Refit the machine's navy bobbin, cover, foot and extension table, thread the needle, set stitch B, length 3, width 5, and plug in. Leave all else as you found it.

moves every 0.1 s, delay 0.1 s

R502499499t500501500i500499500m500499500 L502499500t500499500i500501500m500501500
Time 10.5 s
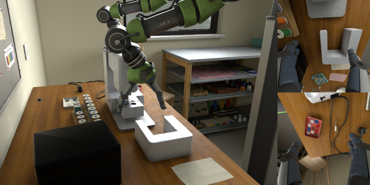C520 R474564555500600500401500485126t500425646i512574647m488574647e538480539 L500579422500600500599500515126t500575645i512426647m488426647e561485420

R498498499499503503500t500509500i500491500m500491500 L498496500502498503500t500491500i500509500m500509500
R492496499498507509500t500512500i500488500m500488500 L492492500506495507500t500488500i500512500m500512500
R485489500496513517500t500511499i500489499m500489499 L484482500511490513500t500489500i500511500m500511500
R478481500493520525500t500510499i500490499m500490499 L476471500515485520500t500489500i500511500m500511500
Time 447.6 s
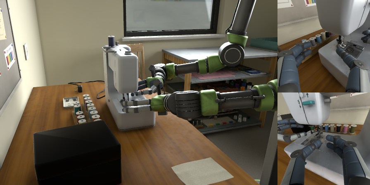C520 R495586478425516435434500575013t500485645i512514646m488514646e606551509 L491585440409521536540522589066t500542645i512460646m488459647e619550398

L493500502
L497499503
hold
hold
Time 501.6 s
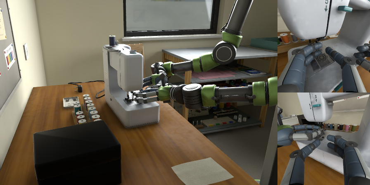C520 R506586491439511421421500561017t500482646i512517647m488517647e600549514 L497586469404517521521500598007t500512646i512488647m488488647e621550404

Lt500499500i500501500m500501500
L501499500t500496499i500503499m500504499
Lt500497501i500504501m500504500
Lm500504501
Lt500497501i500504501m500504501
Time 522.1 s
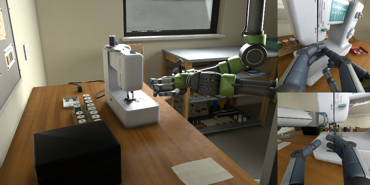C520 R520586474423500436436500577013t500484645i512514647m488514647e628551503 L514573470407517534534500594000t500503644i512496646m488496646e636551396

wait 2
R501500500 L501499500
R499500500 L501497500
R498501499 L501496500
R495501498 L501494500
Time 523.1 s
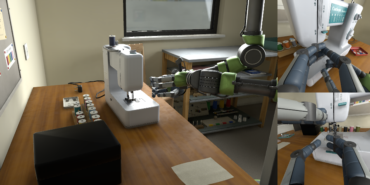C520 R518586473423500436436500577013t500484645i512514647m488514647e626551504 L514571470407517534534500594000t500503644i512496646m488496646e636551396

R494500495 L501499500500500500500
hold
hold
hold
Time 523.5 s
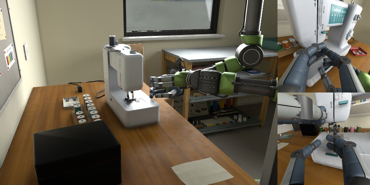C520 R516587472423500436436500577013t500484645i512514647m488514647e624551504 L514571470408517534535500594000t500503644i512496646m488496646e636551396

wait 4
Rt500502499i500497499m500497499
Rt500509496i500492497m500492497
Rt500503499i500497499m500497499
Rt500509496i500492497m500492497
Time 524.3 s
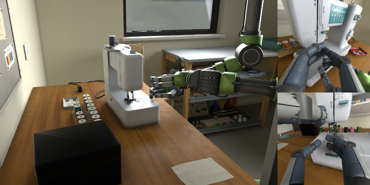C520 R515587472423500436436500577007t500487644i512512646m488512646e624551505 L514571470408517534535500594000t500503644i512496646m488496646e636551396

Rt500498502i500502501m500502501
Rt500501500i500499500m500499500
Rt500505498i500495498m500495498
Rt500510495i500491496m500491496
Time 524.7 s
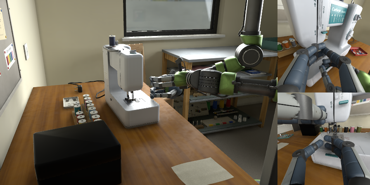C520 R515587472423500436436500577001t500491643i512509645m488509645e624551505 L514571470408517534535500594000t500503644i512496646m488496646e636551396

Rt500515492i500487494m500487494
Rt500515492i500487494m500487494
Rt500514492
Ri500488495m500488495
Rt500513493
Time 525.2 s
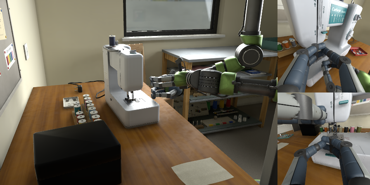C520 R515587472423500436436500577000t500498640i512502643m488502643e624551505 L514571470408517534535500594000t500503644i512496646m488496646e636551396

Ri500488494m500488494
Rt500514492i500488494m500488494
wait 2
L501500499t500495498i500505498m500505498
L501501498t500500499i500501499m500501499
L501502498t500509501i500493500m500493500
L500502497t500506501i500496500m500496500
R501499501 L500503497t500513501i500489500m500489500
R500499502501500500500 L500503496t500505500i500496500m500495500
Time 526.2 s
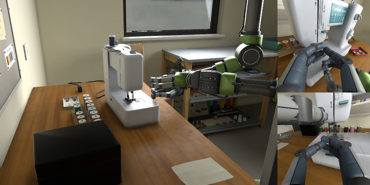C520 R515587472423500436436500577000t500498640i512502643m488502643e624551505 L514571469408517534535500594000t500508645i512492646m488492646e636551396

R500499504501500499500m500488494 L500504496t500510500i500490500m500490500
R500498505 L500504496t500504500i500496500m500496500
R499498510501499499500 L500505495500499500500t500506500i500494500m500494500
R498498513501499499500 L500506495500498500500t500503500
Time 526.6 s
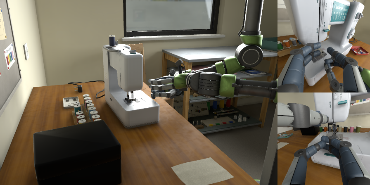C520 R515587473423501436436500577000t500498640i512502643m488502643e624551504 L513573468408517534535500594017t500518645i512484646m488484646e636551396

R499499512501499499500 L500505496
hold
R501500503
hold
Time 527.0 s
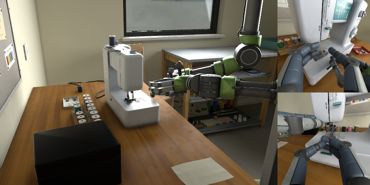C520 R515586476424503435435500576000t500498640i512502643m488502643e622551505 L513574467407517533533500594023t500521645i512481646m488480646e637551396

hold
L501500500
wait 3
R500499506501499500500 L501502498500499500500t500501500i500499500m500499500
R499498513501498499500 L500506496500498500500i500498500
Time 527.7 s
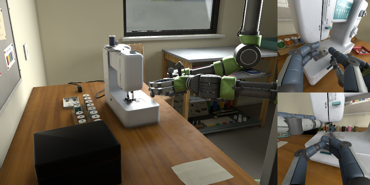C520 R515587477424503435435500576000t500498640i512502643m488502643e622551505 L513575467407517533533500594023t500521645i512481646m488480646e636551396

R497498519501497499500 L500509494500497500500t500501500m500499500
R497498521501496498500 L499511494500497500500
R497498521501496499500 L498512495499497500500
R497499520501496499500 L497513497499497500500
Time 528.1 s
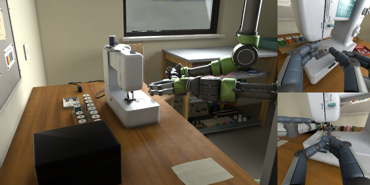C520 R514586481426504433433500574000t500498640i512502643m488502643e619551505 L513577466406517530531500595026t500522645i512479646m488479646e637551396

R497499519501496499500 L495513499500497500500
R497499519501496499500 L495514499
R497499520501496499500 L494514500500498500500
R497499519501496499500 L494513499500498500500
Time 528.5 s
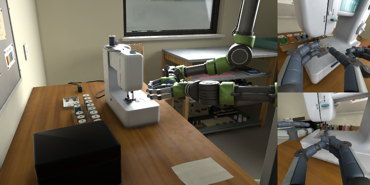C520 R513586487429506430430500571000t500498640i512502643m488502643e614551507 L511581465406518528528500596026t500522645i512479646m488479646e635551397

R498499514 L496510499
hold
hold
hold
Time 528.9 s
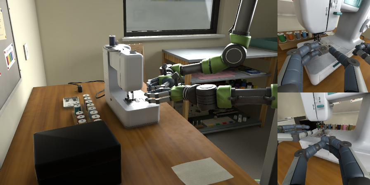C520 R512586492431507428427500569000t500498640i512502643m488502643e610551509 L510585465405518526526500596026t500522645i512479646m488479646e633551398

hold
hold
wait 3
R495499499501500500500 L499499502500502500500
R489499498502501499500 L496500504500504501500
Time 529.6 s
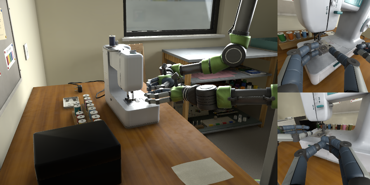C520 R512586493431507428427500569000t500498640i512502643m488502643e610551510 L510585465405518526526500596026t500522645i512479646m488479646e633551398

R484499498 L494501506500506501500
R482500498502502498500 L493501506500507501500
R482500498502502498500 L493502507500508500500
R483500498502502498500 L494501506500507500500
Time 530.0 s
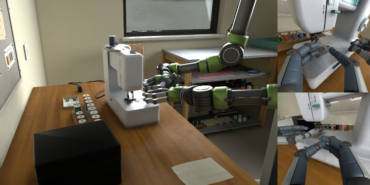C520 R507586492431510429428500570000t500498640i512502643m488502643e607551511 L508586467407517532532500595026t500522645i512479646m488479646e630551399

R488499499502502498500 L496500504500505500500
L498500502
hold
hold
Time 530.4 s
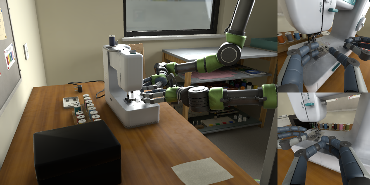C520 R503586492430512430429500571000t500498640i512502643m488502643e605550511 L506586468409517537537500593026t500522645i512479646m488479646e627551400

hold
hold
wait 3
L495499503501494502500i500501500
L489500506502489503500i500499500
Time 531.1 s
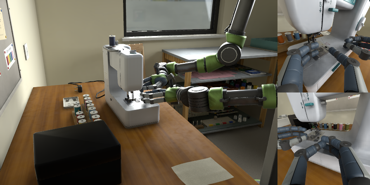C520 R503586492430513430430500571000t500498640i512502643m488502643e605550511 L506586468408517537537500593026t500522645i512479646m488479646e627551400

L485501508502489503500t500496499i500502500m500502500
R501500500 L485501507501492502500t500498500
R502500501 L486500507t500498500
R503500501500499501500 L486499507t500498500i500502500m500502500
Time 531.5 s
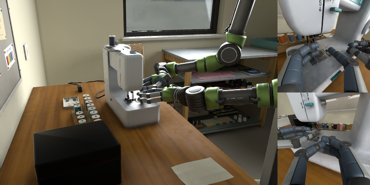C520 R503586492430513430430500571000t500498640i512502643m488502643e605550511 L501586470405514527527500596022t500520645i512480646m488481646e624551402

R504499502 L489500507i500501500m500501500
R504499502499498501500 L492499507t500495498i500503499m500504499
R504499502 L495500507t500497500i500504500m500504500
R504499502499498501500 L496499507t500497501
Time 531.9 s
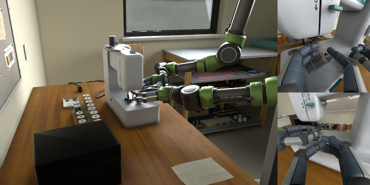C520 R504586493430512429429500570000t500498640i512502643m488502643e605550512 L498586473404514526526500596017t500516644i512482646m488483646e619550404

R504499502 L497499507t500498501i500503501m500503501
R503500502500498501500 L498499507t500501500i500499500m500499500
Lt500497498i500502499m500503499
R502499500500499500500 Lt500493497i500505498m500506498
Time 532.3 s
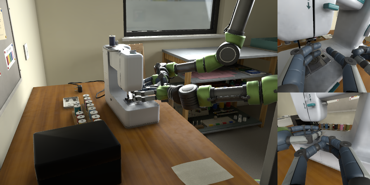C520 R505587494432511428427500569000t500498640i512502643m488502643e604550512 L496586475404514526527500596013t500515645i512485646m488485646e617549406

R502499500 Lt500491497i500507498m500507498
Lt500502502i500500501m500500501
Lt500504502i500498501m500498501
Lt500500501i500501500m500501500
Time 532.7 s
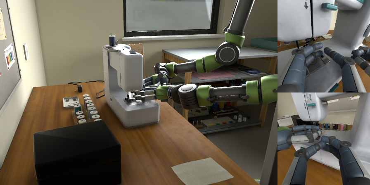C520 R505587494432511428427500568000t500498640i512502643m488502643e604550512 L496586476404514526527500596004t500510644i512489645m488490646e617549406

Lt500502501i500499501m500498501
hold
Li500499501
hold
Lt500498500i500503500m500502500
Lt500497499i500502499m500503499
Lt500497500i500503500m500503500
Lt500496500i500504500m500505500
hold
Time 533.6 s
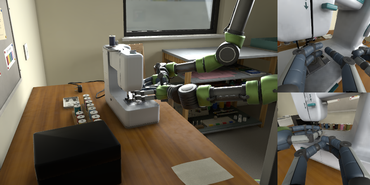C520 R505587494432511428427500568000t500498640i512502643m488502643e604550512 L496586476404514526527500596004t500511645i512489646m488490646e617549406

Lt500496500i500505500m500505500
Lt500499500i500501500m500501500
Lt500496499i500503499m500503499
Lt500493497i500505498m500506498
Lt500492496i500506497m500507497
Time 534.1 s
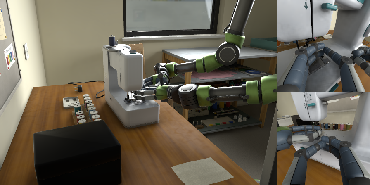C520 R505587494432511428427500568000t500498640i512502643m488502643e604550512 L496586476404514526527500596000t500507645i512494646m488495647e617549406

hold
Li500505498
hold
L502499500
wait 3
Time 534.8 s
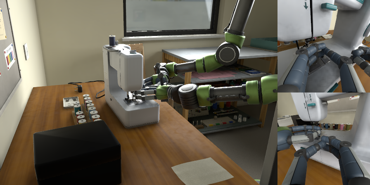C520 R505587494432511428427500568000t500498640i512502643m488502643e604550512 L496586476404514526526500596000t500504644i512496645m488497646e617549406

R499499497 L503500497
R497499494 L504500494499501499500
R495499491501500499500 L506500491499502499500
R495499490 L507499490498503499500
R494499488 L507499488498504499500
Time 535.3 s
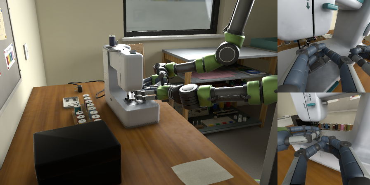C520 R504587493432511428427500569000t500498640i512502643m488502643e603550512 L497586475405514527527500596000t500504644i512496645m488497646e618550405

R494499487501500499500 L507498488498505499500
R494499485501499499500 L506498486498506499500
R494499485 L506499485497507499500
R494499484501499500500 L506499485496507499500
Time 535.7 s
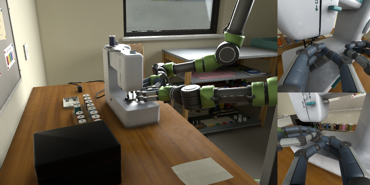C520 R502587489432513428427500568000t500498640i512502643m488502643e602550512 L499586471406516531532502595000t500504644i512496645m488497646e621550403

R494499484501499500500 L506500485496508499500
R494499484 L506499485496508499500
R494499485501499499500 L506500485496508499500
R494499486501500499500 L504500486496508500500
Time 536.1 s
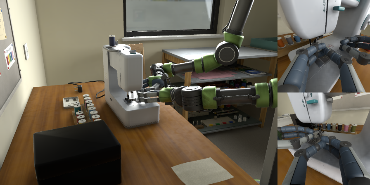C520 R500587484433513427426500567000t500498640i512502643m488502643e601550511 L501586467409519538540505592000t500504644i512496645m488497646e622550401

R494499487501500499500 L502500486496508500500
R495499489i500488494 L501500488497507500500
R496499490 L501499489498506500500
L501500493
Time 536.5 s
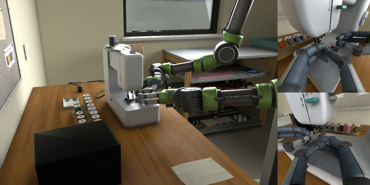C520 R497587480433515427426500567000t500498640i512502643m488502643e600550511 L501586463413520545547509588000t500504644i512496645m488497646e622550400

L501499495499502500500
hold
L501499499
hold
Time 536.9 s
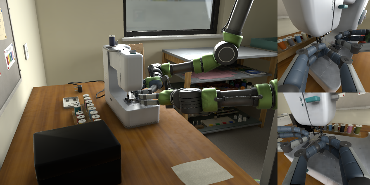C520 R497587479433515427426500567000t500498640i512502643m488502643e600550511 L501586461415521548550510586000t500504644i512496645m488497646e622550400

hold
R501499499501500500500
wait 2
R501499500
hold
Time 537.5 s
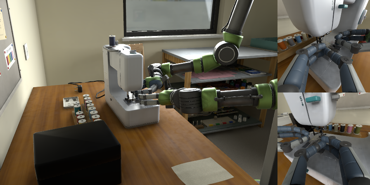C520 R497587478433516427426500567000t500498640i512502643m488502643e600550510 L501587461415521548550510586000t500504644i512496645m488497646e622550400

hold
R500499499 L500499499
R499499499 L499499499501501501500
R498499498 L498499498501502501500
R498499498 L497500497
R498500497 L496499496500502500500
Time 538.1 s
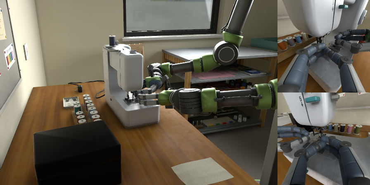C520 R496586478433516427426500567000t500498640i512502643m488502643e600550511 L501587461415521548551510585000t500504644i512496645m488497646e621550400

R498500497 L496499496500502500500
R497499497 L496499496
R497499497 L497500496500502500500
R497499497 L496500496
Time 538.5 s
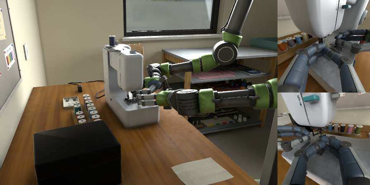C520 R495587478433516427426500567000t500498640i512502643m488502643e599549511 L500586460416520550552510585000t500504644i512496645m488497646e619550400

R497499497 L496499496
R496499497 L496499496500501500500
R496499498 L496499496
R497499498 L496499496t500497499i500502499m500503499
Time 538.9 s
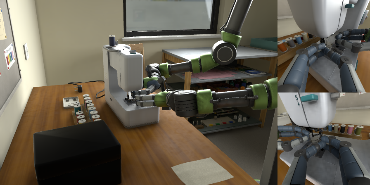C520 R494587477434516427426500567000t500498640i512502643m488501643e597549511 L498587459417521551554510584000t500504644i512496645m488497646e617550400

R498499498 L496499497500501500500t500498500i500501500m500502500
R498499498 L497499497t500499500m500501500
R498500498 L497499498t500497499m500502499
Li500503499m500503499
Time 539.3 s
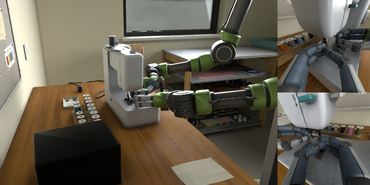C520 R493586476433516427426500567000t500498640i512502643m488501643e596549511 L497587458417521552555510583000t500505644i512496646m488496646e616549400

hold
hold
L500499500500500501500
hold
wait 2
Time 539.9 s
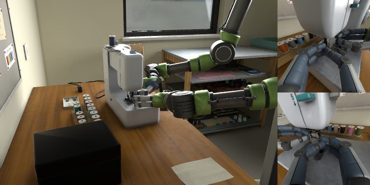C520 R492587476433516427426500567000t500498640i512502643m488501643e596549511 L497587457417520552555510583000t500505644i512496646m488497646e615549400

R499499499500499500500 L500499500500500500500
R498499499
R496499498500498500500 L500498500
R496499498
R496499498500498500500
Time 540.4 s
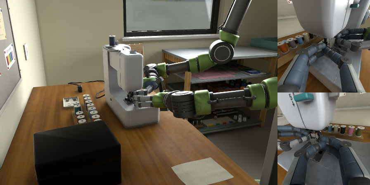C520 R492587476434516426425500567000t500498640i512502643m488501643e595548511 L497587457417521552555510583000t500505644i512496646m488497646e615549400

R497499498
R496499498500498500500
R497499498
R497499498
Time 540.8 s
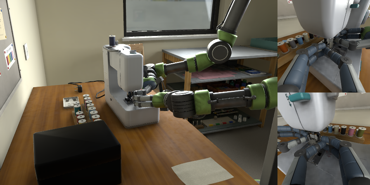C520 R490587475436516425424500565000t500498640i512502643m488501643e592548511 L497587457417521552555510583000t500505644i512496646m488497646e615549400

R498500497
hold
hold
R501499499
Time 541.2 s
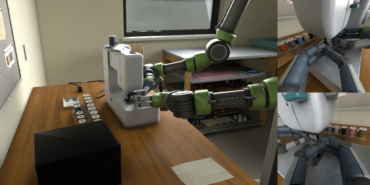C520 R489587474436516425424500565000t500498640i512502643m488501643e590547511 L497587457417521552555510583000t500505644i512496646m488497646e615549400

hold
hold
hold
hold
R501499499
hold
hold
R501499499
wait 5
R501500501
R501500503
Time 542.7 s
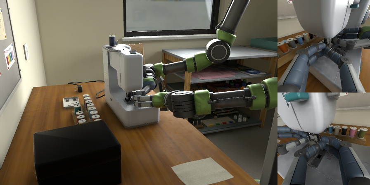C520 R489587474436516425424500565000t500498640i512502643m488501643e591547511 L497587457417521552555510583000t500505644i512496646m488497646e615549400

R501500505
R501499505
R500499506
R500499505
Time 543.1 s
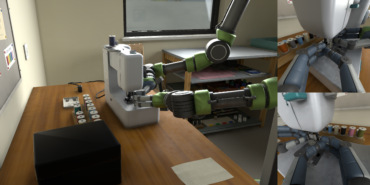C520 R489587475436516425424500565000t500498640i512501643m488501643e590547512 L497587457417521552555510583000t500505644i512496646m488497646e615549400

hold
hold
R501499499
R502499497
